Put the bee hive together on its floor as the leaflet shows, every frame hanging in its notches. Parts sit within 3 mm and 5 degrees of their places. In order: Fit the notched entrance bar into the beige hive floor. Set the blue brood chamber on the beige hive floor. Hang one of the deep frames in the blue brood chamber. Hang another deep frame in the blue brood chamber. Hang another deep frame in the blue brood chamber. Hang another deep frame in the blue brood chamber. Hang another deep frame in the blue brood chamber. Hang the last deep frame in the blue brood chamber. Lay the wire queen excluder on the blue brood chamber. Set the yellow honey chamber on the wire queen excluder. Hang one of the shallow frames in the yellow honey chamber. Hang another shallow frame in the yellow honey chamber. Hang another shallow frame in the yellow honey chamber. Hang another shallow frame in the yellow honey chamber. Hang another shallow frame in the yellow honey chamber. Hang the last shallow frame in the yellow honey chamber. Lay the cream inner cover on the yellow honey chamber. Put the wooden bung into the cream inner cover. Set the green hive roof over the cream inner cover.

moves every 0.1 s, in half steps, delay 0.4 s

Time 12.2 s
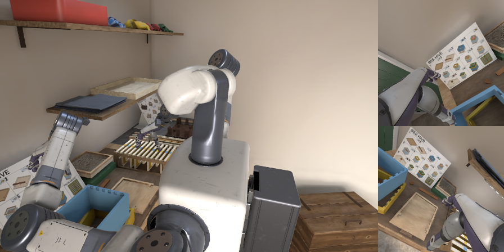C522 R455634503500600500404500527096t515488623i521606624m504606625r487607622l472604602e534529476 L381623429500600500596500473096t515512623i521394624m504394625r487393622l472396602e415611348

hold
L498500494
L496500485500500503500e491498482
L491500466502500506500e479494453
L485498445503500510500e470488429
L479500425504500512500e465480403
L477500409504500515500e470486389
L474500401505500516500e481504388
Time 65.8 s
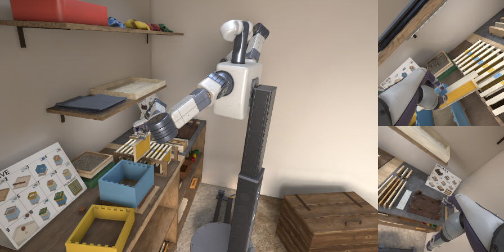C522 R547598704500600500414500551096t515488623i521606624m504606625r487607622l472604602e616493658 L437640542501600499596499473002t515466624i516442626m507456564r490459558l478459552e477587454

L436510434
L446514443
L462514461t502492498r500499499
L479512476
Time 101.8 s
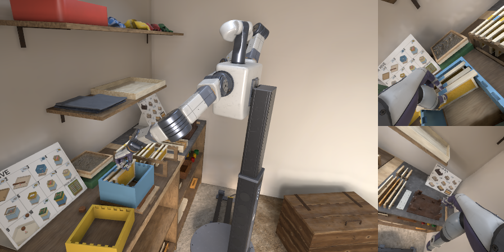C522 R547598704500600500414500551096t515488623i521606624m504606625r487607622l472604602e616493658 L423669508501600500596499472002t515465624i516440625m506456565r490459558l478459552e489580441

hold
hold
L500500500500498500500
L499504498502498499500
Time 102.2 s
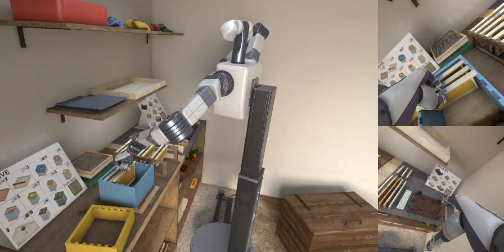C522 R547598704500600500414500551096t515488623i521606624m504606625r487607622l472604602e616493658 L423671508501600500596499472002t515465624i516440625m506456565r490459558l478459552e490582442

L499508498
L500510500
hold
L500502500
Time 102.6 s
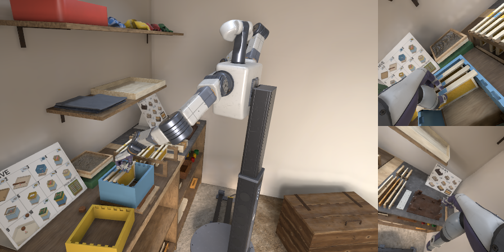C522 R547598704500600500414500551096t515488623i521606624m504606625r487607622l472604602e616493658 L424671508501600500596499473002t515465624i516440625m506456565r490459558l478459552e490583442

hold
hold
Lt500495498r500499500
Lt500498499i500502499
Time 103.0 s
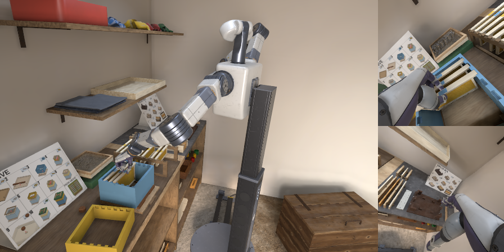C522 R547598704500600500414500551096t515488623i521606624m504606625r487607622l472604602e616493658 L423673508501600501596499473002t515465624i516440625m506456565r490459558l478459552e490584442

Lt500501500i500499500r500501500
Lt500502500i500498500r500501500
Li500498500
hold
